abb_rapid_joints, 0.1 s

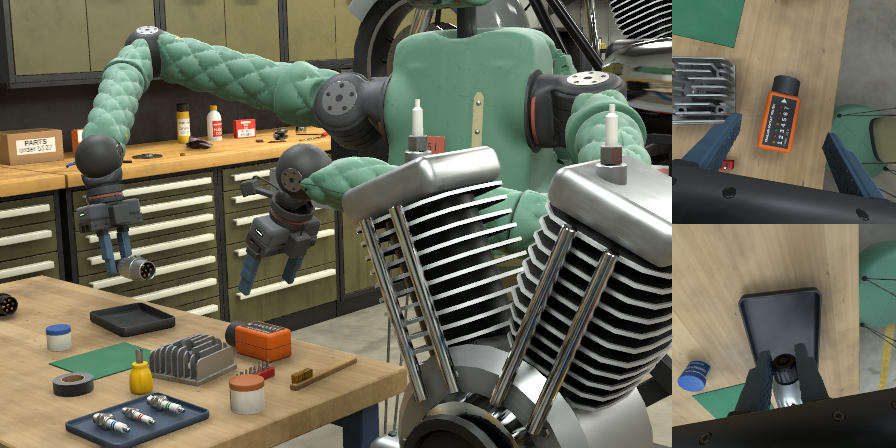R joints 29 107 -46 128 -79 59 -46, 481 -551 106, 8 20 -98, -93 36 0, 23. L joints 74 22 -78 114 -92 75 -20, 584 -172 131, -16 -44 -89, -95 32 1, 85. Torso joints 699. Camera 1997 639 517, -89 -43 -18, -43 90 -3
T_ROB_R: MoveAbsJ [28.9,107.3,-46.1,128.3,-78.6,59.1,-46.1], vmax, fine, tool0;
T_ROB_R: g_MoveTo 23.4;
T_ROB_L: MoveAbsJ [73.9,22.4,-78.2,114.3,-92.3,74.8,-20.0], vmax, fine, tool0;
T_ROB_L: g_MoveTo 84.6;
Set_torso [698.5];

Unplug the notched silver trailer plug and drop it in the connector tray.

T_ROB_R: MoveAbsJ [28.9,107.3,-46.2,128.3,-78.4,59.0,-46.2], vmax, fine, tool0;
T_ROB_R: g_MoveTo 0.0;
T_ROB_L: MoveAbsJ [74.2,22.7,-77.9,114.5,-91.7,75.1,-20.2], vmax, fine, tool0;
